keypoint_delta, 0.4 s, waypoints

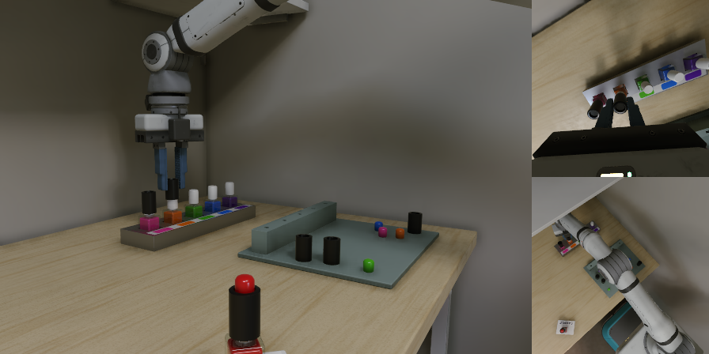R -167 128 803, 1 100 -1, 78 0 62, 24. Camera 225, 0 14 99, 100 -1 0

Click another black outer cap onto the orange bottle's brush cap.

R502527498517499516480499487
